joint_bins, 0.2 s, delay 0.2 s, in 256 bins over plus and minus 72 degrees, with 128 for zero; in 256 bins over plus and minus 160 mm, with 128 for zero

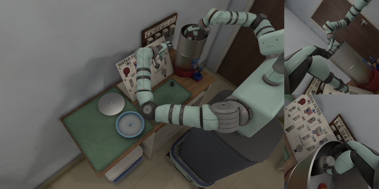R joints 71 63 -53 108 93 -83 63, 521 -173 1118, -1 0 -100, 93 37 -1, 24, tips 12 21 104, 18 57 105, 4 59 104. L joints 59 46 -36 86 143 -69 -36, 508 60 1154, 2 -57 -82, -3 82 -57, 81, tips 13 11 103, 18 -89 104, 4 -89 105. Torso joints 324. Base. Camera 31 680 1870, 41 -37 -83, -67 -75 0

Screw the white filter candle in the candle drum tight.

138 121 117 125 136 103 176 28 128 129 128 128 126 127 128 127 128 128 128 128 128 128 128 128 255 128 128 128 128 128 128 128 128 128 129 128 128 128
